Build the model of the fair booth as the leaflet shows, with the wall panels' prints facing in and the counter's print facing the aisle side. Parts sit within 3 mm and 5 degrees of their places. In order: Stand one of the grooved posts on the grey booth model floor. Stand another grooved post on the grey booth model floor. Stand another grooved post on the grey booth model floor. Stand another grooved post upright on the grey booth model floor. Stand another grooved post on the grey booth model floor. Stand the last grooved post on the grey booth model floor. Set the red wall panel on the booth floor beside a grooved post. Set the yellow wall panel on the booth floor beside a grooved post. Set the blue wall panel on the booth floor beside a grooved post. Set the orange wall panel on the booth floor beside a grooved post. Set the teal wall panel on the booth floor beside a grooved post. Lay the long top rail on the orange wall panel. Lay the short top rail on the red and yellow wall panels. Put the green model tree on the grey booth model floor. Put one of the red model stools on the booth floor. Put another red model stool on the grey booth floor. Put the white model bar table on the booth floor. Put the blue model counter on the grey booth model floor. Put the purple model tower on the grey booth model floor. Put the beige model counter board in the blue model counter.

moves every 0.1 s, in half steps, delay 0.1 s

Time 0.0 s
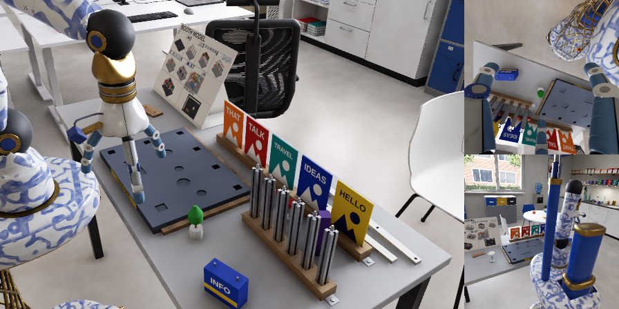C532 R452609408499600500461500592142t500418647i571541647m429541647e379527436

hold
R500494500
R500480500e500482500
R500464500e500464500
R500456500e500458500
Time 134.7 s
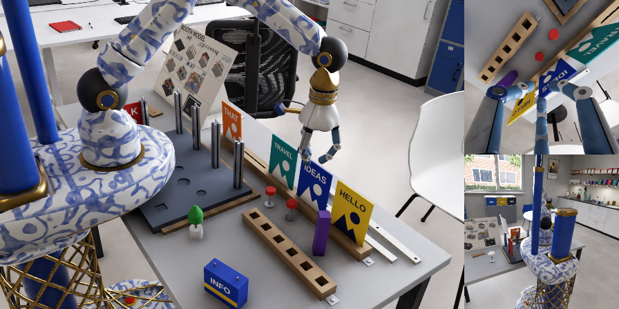C532 R551632457498600500569502573027t500478646i519511647m482511646e484539490

R579510433499526497500
R567510443501522498500
R550512458501516498500
R529512477499510497500
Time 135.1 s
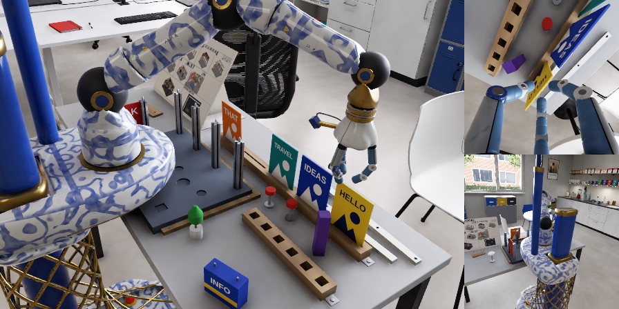C532 R567635443497600500581502558027t500478646i519511647m482511646e498554479

R515510491
hold
hold
R500500500
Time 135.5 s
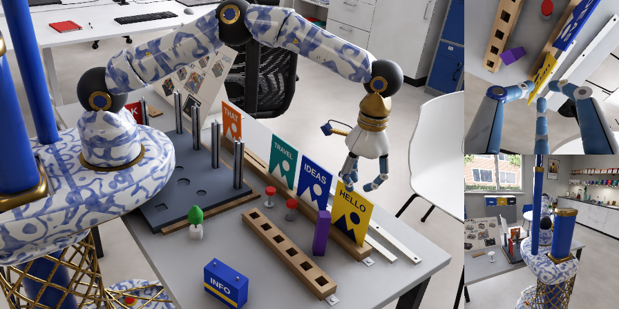C532 R571637440498600499584502555027t500478646i519511647m482511646e501558476

hold
hold
hold
R500512500500502500500t500502500i498498500m501499500
R500528500t500504500i496497500m503498500e506514507
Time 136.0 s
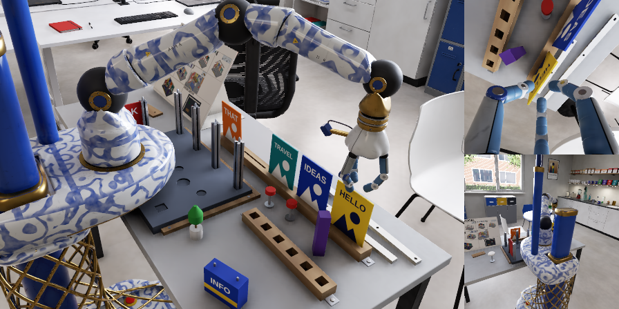C532 R571637440498600499584502555027t500478646i519511647m482511646e501558476

R503536499501500498500e507516509
R502534501499500497500t500504500i495498500m504498500e507512505
R500526500t500504500i495498500m504498500
R500516500t500504500i495498500
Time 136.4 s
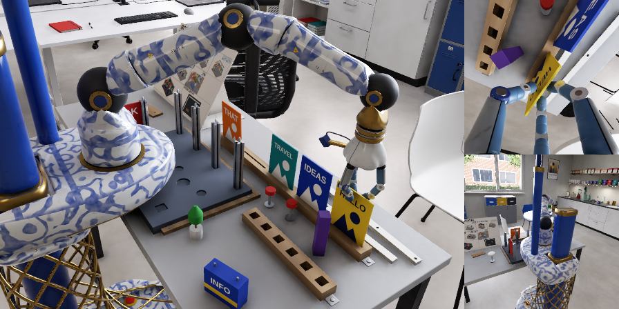C532 R572645440499600499584501554018t500483646i514508647m485508646e502561477

R500506500t500504501i495497500m504498501
Rt500504501i495497500
Rt500505500i495497500m504498500
Rt500506500i495497500m505497500
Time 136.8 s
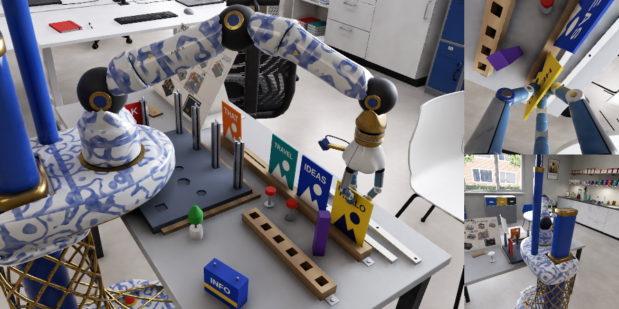C532 R572646440499600499584501554008t500487647i509506647m489507647e503562477

Rt500501499i500499499m505497499
Rm505496499
Rt500507496i492494495m506496496
Rt500518491i481488488m515490489
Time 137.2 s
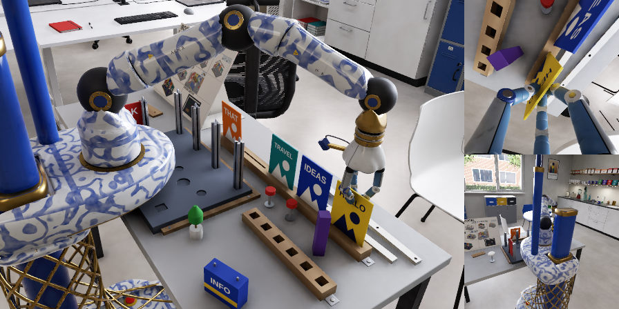C532 R572646440499600499584501554005t500487647i508505647m493505647e503562477

Rt500526486i472483479m524485480
Rt500527483i471482475m527483476
R500496500t500525484
R500480500i473481476m527483476
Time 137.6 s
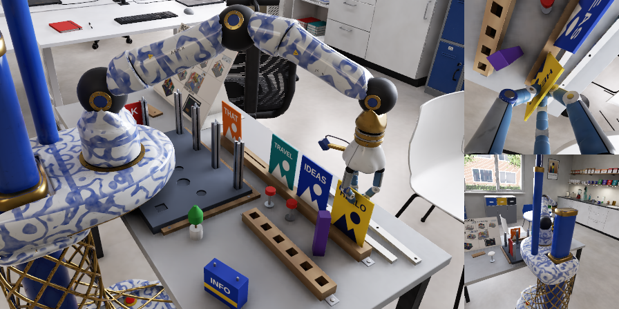C532 R572646440499600499584501554000t500491647i504505646m494505646e503562477

R500462500
R499444502i472482475
R499430502
R498426499
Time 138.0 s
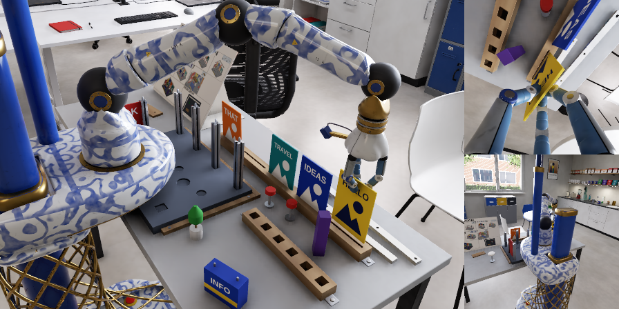C532 R572636440500600499584501554000t500491647i504505646m494505646e501559477

R498426499
R500424500
R500424500
R501424498e496492490
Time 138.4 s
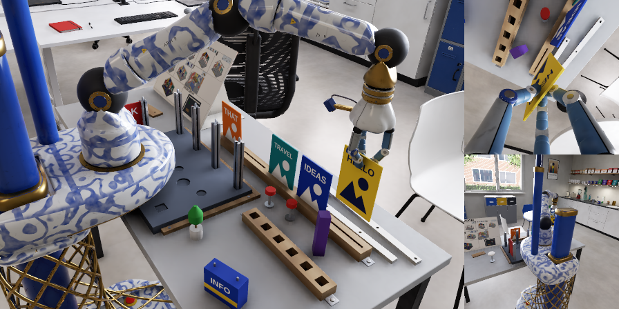C532 R572619440500600499584501554000t500491647i504505646m494505646e498553475

R498426499e496494490
R489428511502496501500
R476432521500492500500
R455452542500484500500
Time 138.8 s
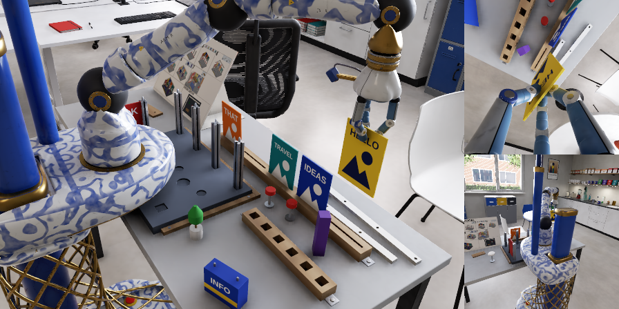C532 R570603441500600499583501555000t500491647i504505646m494505646e496550473

R431474562500476500500
R419484570500472500500
R417486570497472501500e412434550
R419488570497472501500e410442539
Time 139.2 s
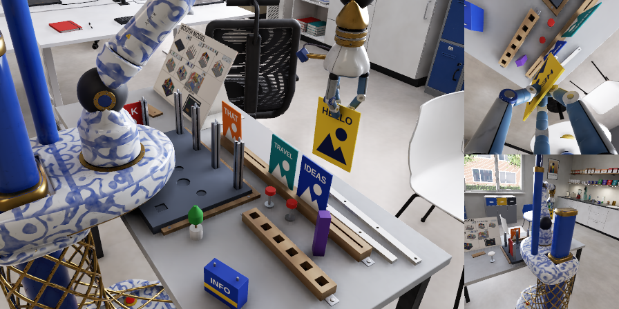C532 R555597454501600499572500569000t500491647i504505646m494505646e481535483

R420488573499472502500
R419486570499472502500
R420488569499472502500
R419490570499472502500
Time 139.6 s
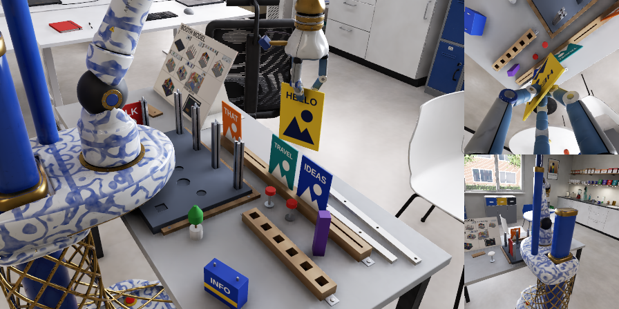C532 R537595469502600498556500583000t500491647i504505646m494505646e460522488

R419490570499472502500
R421492571500472500500
R418496572500472500500
R418498572499470502500
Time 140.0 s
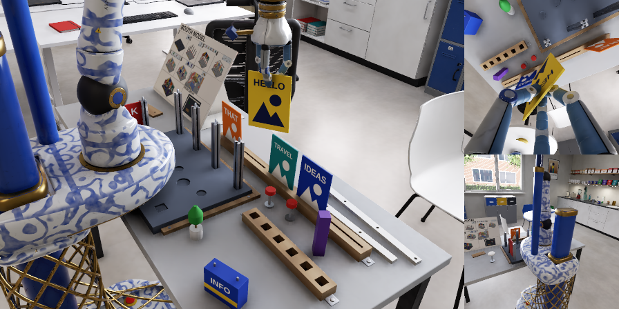C532 R520593485503600499537500593000t500491647i504505646m494505646e441515479

R422498569499472502500
R421498571501472503500
R419498570502472501500
R418500572500472500500
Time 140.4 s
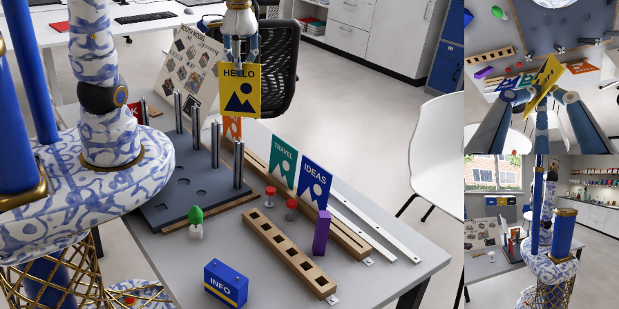C532 R503593500504600499516501599000t500491647i504505646m494505646e430514467

R418500572500472500500
R418498572501472503500
R419498570501472503500
R418500572500470500500e505500493
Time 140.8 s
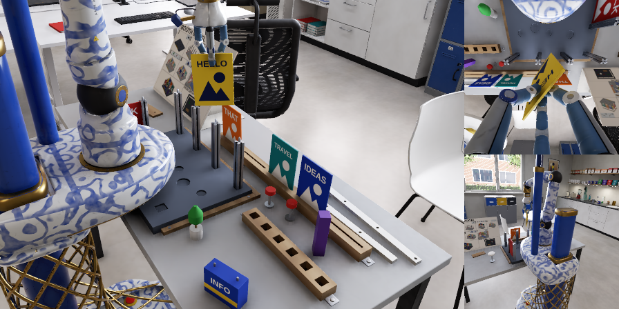C532 R485593516505600499495501600000t500491647i504505646m494505646e426514460

R420498573500470500500
R421498571502472501500
R418500572502472501500
R416500573502472501500
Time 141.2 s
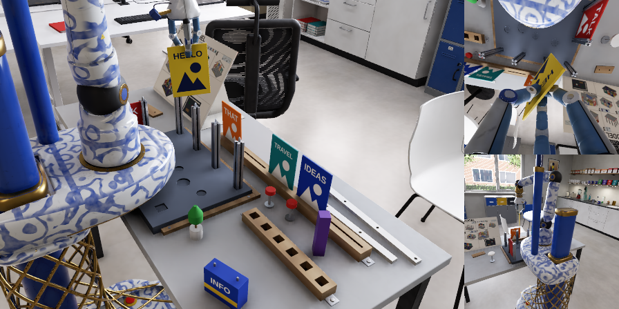C532 R468593531506600500474502596000t500491647i504505646m494504646e427514460

R417498574502472501500
R419500570501472503500
R422506567501472503500
R444524551502480501500
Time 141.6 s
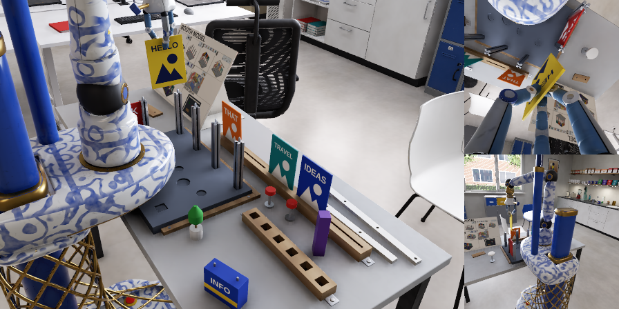C532 R450592547506600501454502589000t500491647i504505646m494504646e427513468

R468540530502488501500
R486534512
R497520503
R500508500
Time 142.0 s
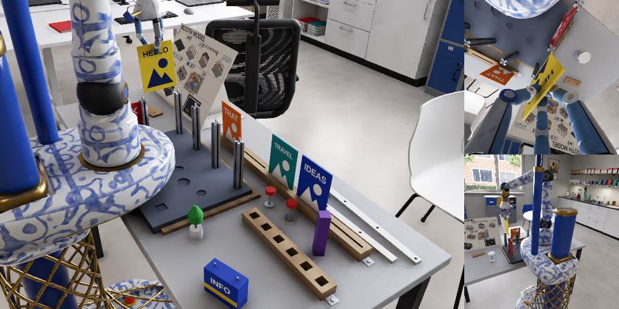C532 R444599553506600502447502585000t500491647i504505646m494504646e427513475

R500504500
hold
hold
hold
R502502501497496501500
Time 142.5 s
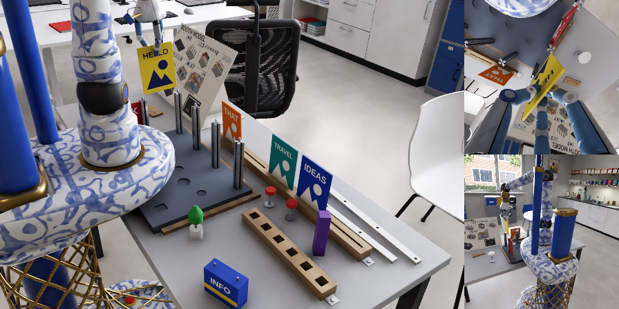C532 R444600553506600503447501585000t500491647i504505646m494504646e428513475

R502506501496490500500
R502512501
R500518500
R500520500
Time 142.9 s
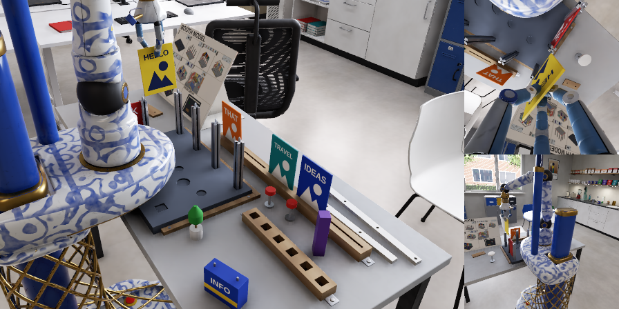C532 R444602553506600501443503582000t500491647i504505646m494504646e428514477

R500516500
R498508499
R494504498
R497506497
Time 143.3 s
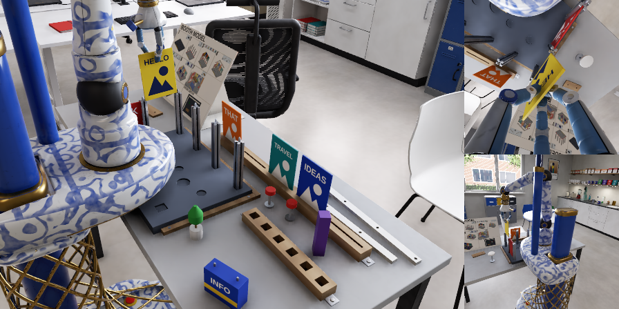C532 R444605553506600501443503582000t500491647i504505646m494504646e428514478

R501512498499500502500
R508520506496500505500
R513524510494500508500
R510516506
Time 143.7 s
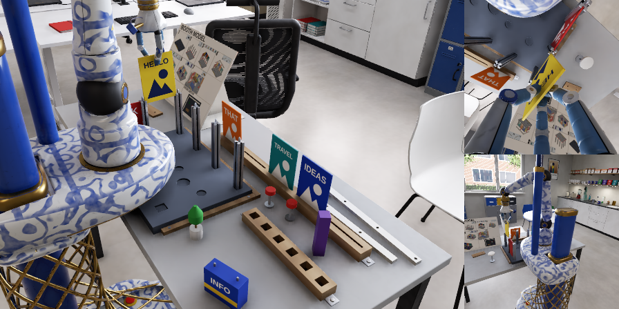C532 R444608553504600499443503582000t500491647i504505646m494504646e428514480

R504506502499500502500
hold
hold
R500518500
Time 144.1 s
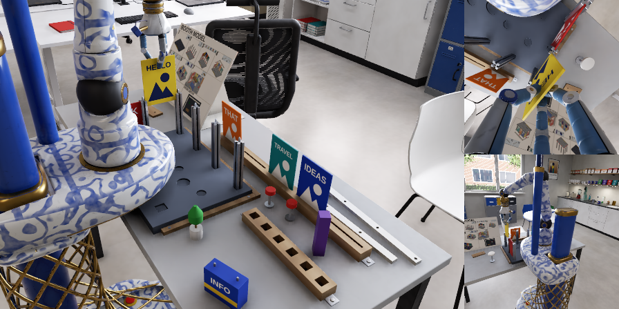C532 R445610554501600498443503582000t500491647i504505646m494504646e429514483

R501540498
R500560500
R500574500
R498582499
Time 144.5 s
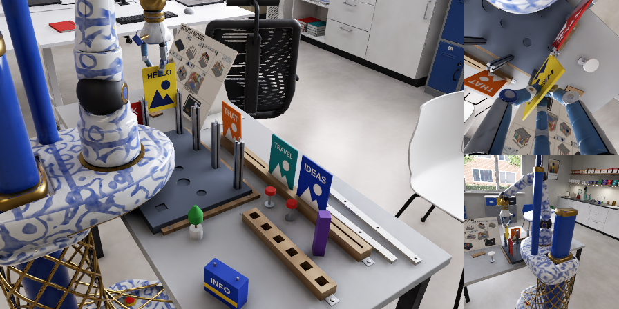C532 R446618554501600497443503582000t500491647i504505646m494504646e429515487

R498582499
R501574498
R501564498
R501542498
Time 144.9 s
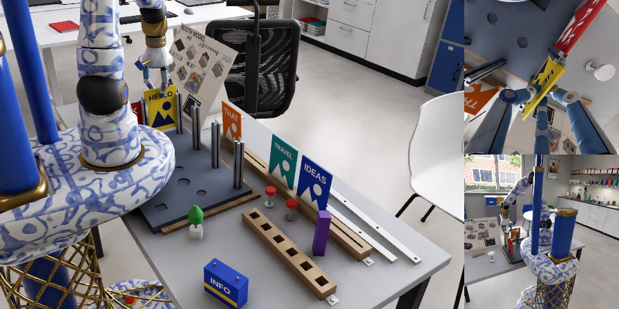C532 R445637554501600497443503582000t500491647i504505646m494504646e430518499

R501522498e495506517
R500508500
hold
hold
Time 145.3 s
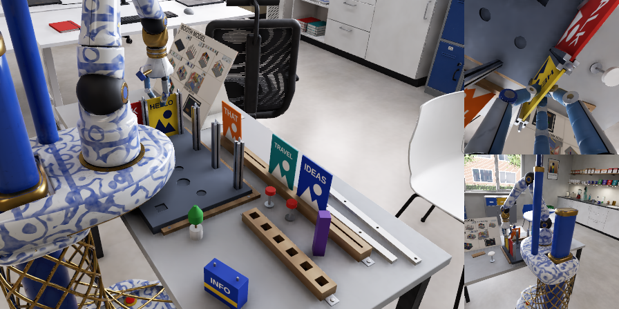C532 R445642554501600498443503582000t500491646i504505646m494504646e430519503

hold
Rt500513493i485490489m515491490
R500502500t500501500i499500500m501500500
Rt500499500i501500500m499500500
R500500500t500499500i501500500m499500500
R500484500t500498499i501500499m499500499
R501462498t500498499i502501499m498501499
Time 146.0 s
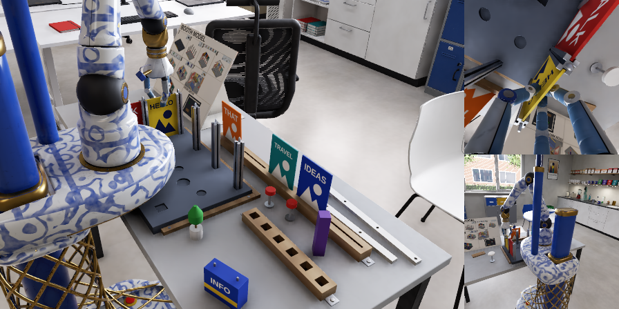C532 R445642554501600498443503582004t500489647i506506647m492506647e430519503

R509438493500504500500t500492499i509504500m493503500
R522424483500510500500t500489499i513505500m490505500
R548444462499520502500t500492500
R573476444499530502500
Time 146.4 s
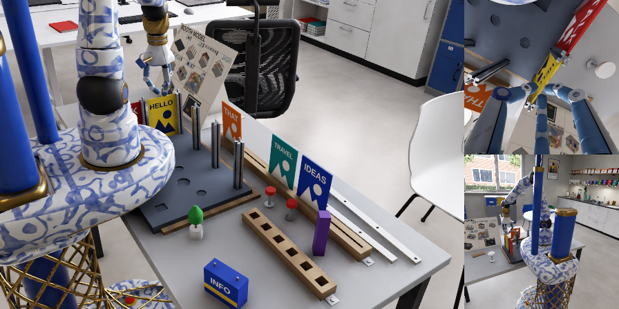C532 R448630552501600498446502584017t500481646i512509646m486508646e430516493

R582494437498534499500i503501500
R587498432498536499500
R585500431498536499500
R586500434500536500500
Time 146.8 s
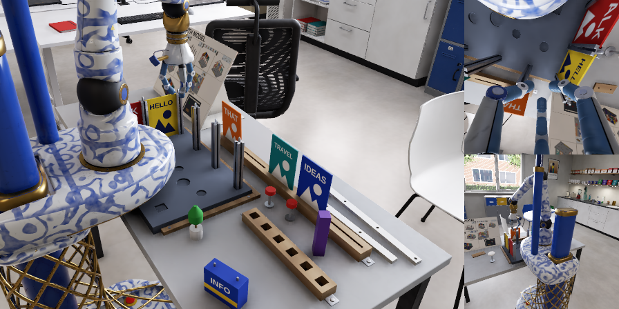C532 R465627539500600498468502595028t500477646i519511646m481511646e432514485

R586500434500536500500
R587500432498536499500
R584500433498534499500
R587502432499536497500
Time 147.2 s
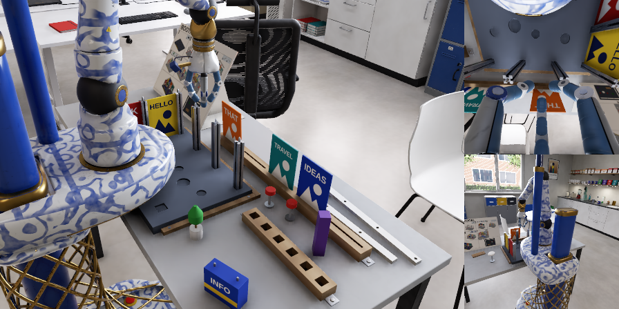C532 R483627524498600499495501600029t500477646i519512646m481511646e435515483

R587502432499536497500
R586502434498536499500
R584506433498536499500
R587510432499536497500e547518532
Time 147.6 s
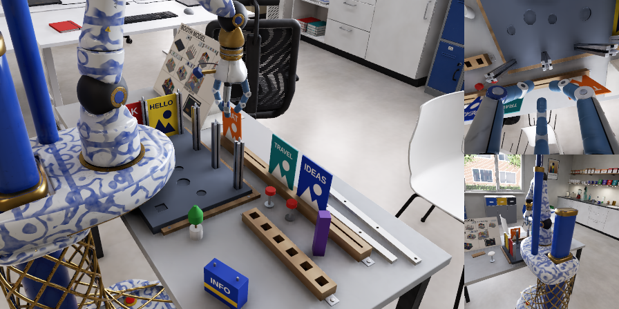C532 R501627509498600499522501598029t500477646i519512646m481511646e442516486

R587510432499536497500
R583510435499534497500
R584512433499534497500
R584512433498536499500
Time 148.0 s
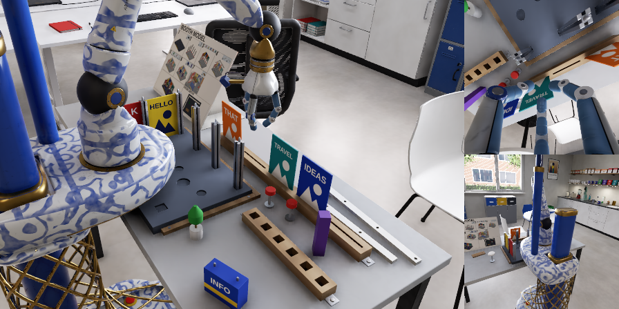C532 R520629494498600500547501588029t500477646i519511646m481511646e454521492

R586510434498536499500
R586510434501536498500
R583512435502534496500
R581512436499534497500e569550496
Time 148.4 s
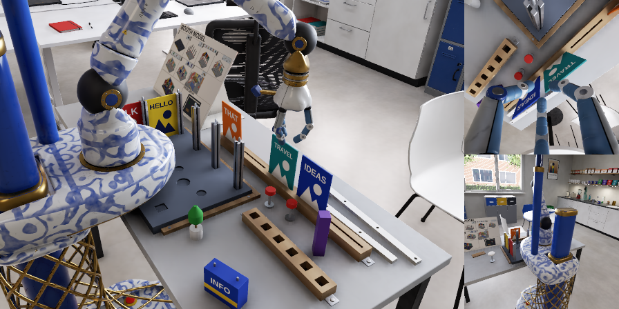C532 R539631479497600500569502572029t500477646i519511646m481511646e471529494

R567516448499528497500e561548495
R550520462499520497500
R528518479499512497500
R511516494
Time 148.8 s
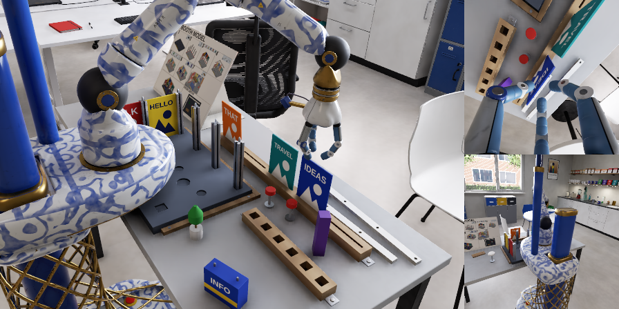C532 R553635468498600499583502556029t500477646i519511646m481511646e484540492

R502508501501502498500
hold
hold
hold
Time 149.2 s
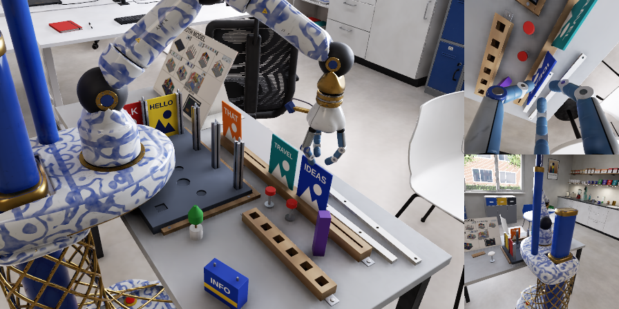C532 R555637467498600500584501554029t500477646i519511646m481511646e486541492

hold
R499514497t500505500i497498500m504498500
R499528497499498497500
R499534497t500505500i497498500m504498500
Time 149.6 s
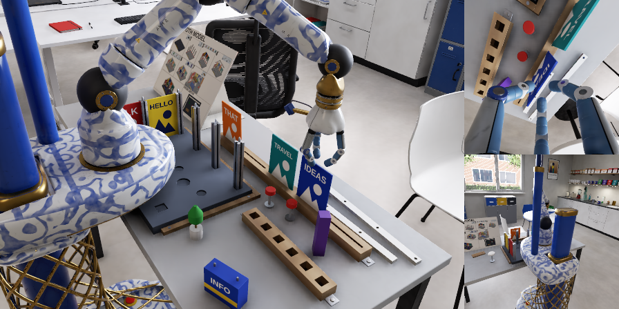C532 R555639467499600500584501554025t500480646i518511646m483510646e486541492

R499532497t500505500i497498500m504497500
R500526500t500505500i497498500m504497500
R499516502t500505500i497498500m504497500
Rt500505500i496498500m504497500
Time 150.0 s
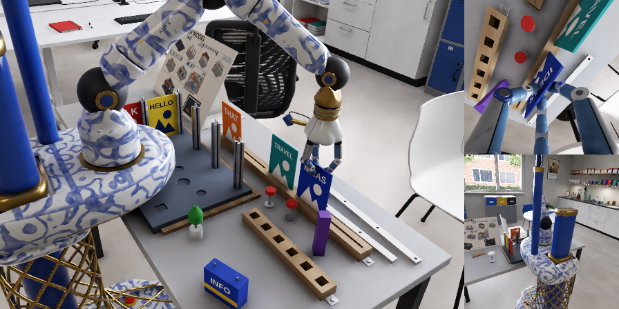C532 R555646466500600499584501554015t500486646i515509646m487507647e488544492

R500500500t500505500i496498500m504498500
Rt500503500i496498500m502499500
Rt500499500i496497500m500500499
Ri496497500
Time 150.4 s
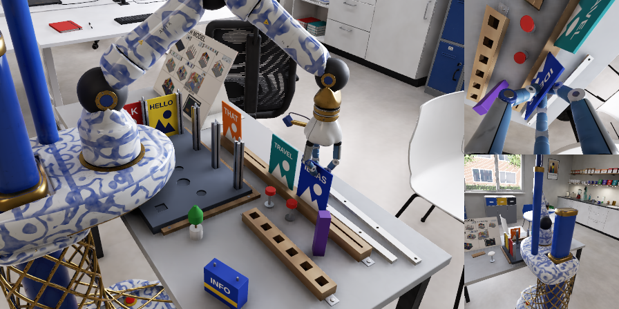C532 R555646467500600499584501554008t500489647i511507647m490507647e488544492

Ri495497500
Ri495496499m499500500
Rt500502499i497497499
Rt500511495i489493492m510494494
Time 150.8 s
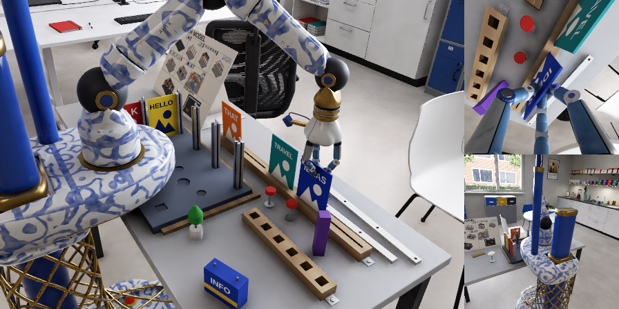C532 R555646467500600499584501554007t500487647i507505647m489507646e488544492

Rt500519489i479487483m521488485
R500498500t500525484i473483475m527484478
R500482500t500523485i475483477m524485480
R500462500
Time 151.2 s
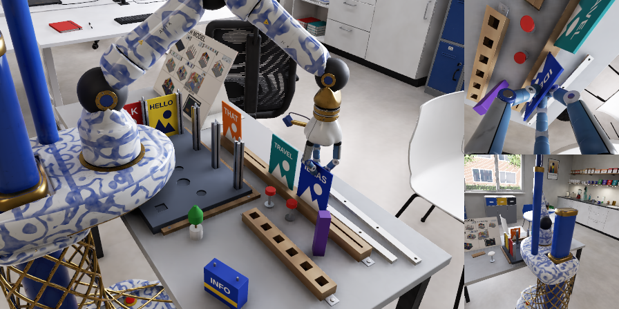C532 R555645466500600499584501554000t500490646i504504645m494505644e488544492

R500442500m523486481
R500432500
R500426500e478478502
R498426499
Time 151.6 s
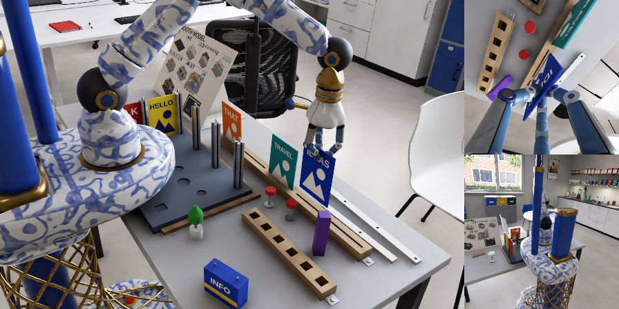C532 R555632466500600499584500554000t500490646i504504645m494505644e484539491

R500426500
R501426498
R501426498
R499426502
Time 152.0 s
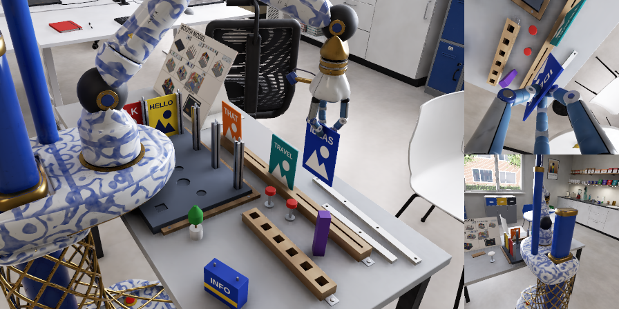C532 R554616466500600499584500554000t500490646i504504645m494505644e479535490

R492426510
R479432519
R455452540
R434476561
